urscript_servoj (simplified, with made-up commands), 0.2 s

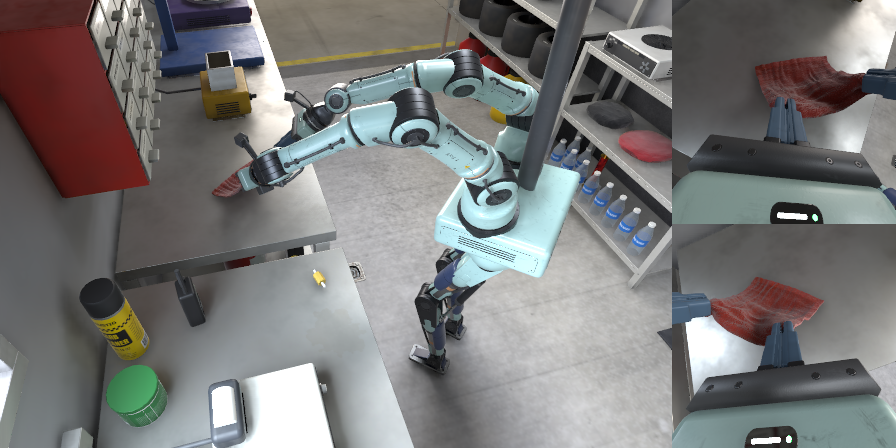R joints -69 69 -52 67 49 24 157, 518 283 108, 61 41 -68, 56 -83 -1, 3. L joints 41 23 8 85 39 39 90, 506 429 105, 68 -28 -68, -39 -92 -1, 3. Torso joints 332. Camera -149 1052 844, 37 -59 -72, -85 -53 0
right: servoj([-1.1981, 1.2107, -0.9046, 1.1648, 0.8552, 0.4152, 2.7462])
right: rq_move(246)
left: servoj([0.7079, 0.4064, 0.1467, 1.4763, 0.6796, 0.6891, 1.5688])
left: rq_move(248)
set_torso([0.332])

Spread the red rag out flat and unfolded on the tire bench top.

right: servoj([-1.2823, 1.2689, -0.9503, 1.2488, 0.8330, 0.5036, 2.8580])
right: rq_move(245)
left: servoj([0.6805, 0.3887, 0.0757, 1.5941, 0.5613, 0.6698, 1.5860])
left: rq_move(255)
